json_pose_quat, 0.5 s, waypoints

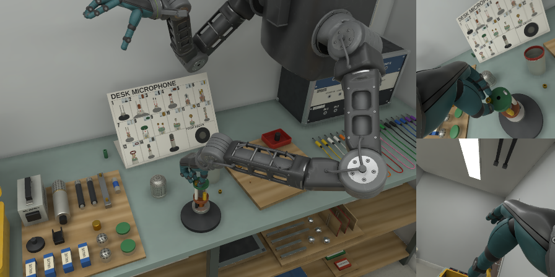R 583 -62 629, 76 31 -57, 61 -7 79, 96, tips 15 -12 123, 21 106 124, 4 106 125, -13 107 122. L 415 123 188, -1 1 -100, -33 95 1, 17, tips 15 -31 125, 24 -63 125, 6 -63 126, -10 -40 66. Base. Camera 734 885 1009, -33 -71 -62, -91 41 2
{"right": {"position": [0.583, -0.062, 0.629], "rotation": [0.201, 0.599, 0.652, 0.419], "gripper": 0.096, "thumb": [0.015, -0.012, 0.123], "index": [0.021, 0.106, 0.124], "middle": [0.004, 0.106, 0.125], "ring": [-0.013, 0.107, 0.122]}, "left": {"position": [0.415, 0.123, 0.188], "rotation": [0.002, 0.166, -0.986, -0.005], "gripper": 0.017, "thumb": [0.015, -0.031, 0.125], "index": [0.024, -0.063, 0.125], "middle": [0.006, -0.063, 0.126], "ring": [-0.010, -0.040, 0.066]}, "base": [0.000, 0.000, 0.000]}

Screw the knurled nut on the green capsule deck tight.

{"right": {"rotation": [0.201, 0.599, 0.652, 0.418]}, "left": {"position": [0.414, 0.123, 0.187], "rotation": [0.000, 0.602, -0.798, 0.000], "gripper": 0.016, "thumb": [0.015, -0.031, 0.124]}}
